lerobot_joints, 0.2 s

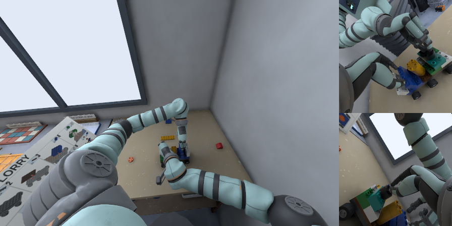R joints 75 -8 -92 80 4 -56 93, 330 321 112, 41 41 -81, 29 78 55, 0, tips 12 32 104, 14 47 106, 5 36 62. L joints 39 54 -30 93 146 -128 -48, 400 261 114, 0 0 -100, 67 74 0, 20, tips 12 -17 104, 13 -62 105, 5 -36 62. Torso joints 283. Base. Head 40 35. Camera 105 59 623, 58 53 -63, 64 -77 -5
{"right_j1.pos": 74.7, "right_j2.pos": -8.5, "right_j3.pos": -91.7, "right_j4.pos": 80.1, "right_j5.pos": 4.4, "right_j6.pos": -56.0, "right_j7.pos": 93.3, "right_grip.pos": 0, "right_thumb_x.pos": 12.2, "right_thumb_y.pos": 31.8, "right_thumb_z.pos": 104.0, "right_index_x.pos": 13.7, "right_index_y.pos": 47.5, "right_index_z.pos": 105.8, "right_middle_x.pos": 5.1, "right_middle_y.pos": 36.2, "right_middle_z.pos": 62.4, "left_j1.pos": 39.5, "left_j2.pos": 53.6, "left_j3.pos": -30.5, "left_j4.pos": 93.1, "left_j5.pos": 145.6, "left_j6.pos": -128.1, "left_j7.pos": -48.1, "left_grip.pos": 25, "left_thumb_x.pos": 12.4, "left_thumb_y.pos": -16.6, "left_thumb_z.pos": 104.1, "left_index_x.pos": 12.8, "left_index_y.pos": -62.2, "left_index_z.pos": 104.9, "left_middle_x.pos": 5.2, "left_middle_y.pos": -36.4, "left_middle_z.pos": 62.4, "t1.pos": 282.9, "forward.pos": 0.0, "left.pos": 0.0, "turn_left.pos": 0.0, "pan.pos": 40.0, "tilt.pos": 35.0}

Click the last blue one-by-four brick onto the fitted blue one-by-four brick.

{"right_j1.pos": 74.5, "right_j2.pos": -8.6, "right_j3.pos": -91.9, "right_j4.pos": 79.5, "right_j5.pos": 3.9, "right_j6.pos": -55.6, "right_j7.pos": 93.5, "right_grip.pos": 12, "right_thumb_x.pos": 14.9, "right_thumb_y.pos": 19.4, "right_thumb_z.pos": 106.6, "right_index_x.pos": 13.8, "right_index_y.pos": 47.4, "right_index_z.pos": 105.8, "right_middle_x.pos": 5.1, "right_middle_y.pos": 36.2, "right_middle_z.pos": 62.5, "left_j1.pos": 39.5, "left_j2.pos": 53.5, "left_j3.pos": -30.5, "left_j4.pos": 92.8, "left_j5.pos": 145.6, "left_j6.pos": -128.2, "left_j7.pos": -48.3, "left_grip.pos": 26, "left_thumb_x.pos": 12.1, "left_thumb_y.pos": -15.9, "left_thumb_z.pos": 104.2, "left_index_x.pos": 13.2, "left_index_y.pos": -63.0, "left_index_z.pos": 105.6, "left_middle_x.pos": 5.2, "left_middle_y.pos": -36.4, "left_middle_z.pos": 61.9, "t1.pos": 282.7, "forward.pos": 0.0, "left.pos": 0.0, "turn_left.pos": 0.0, "pan.pos": 39.9, "tilt.pos": 35.0}
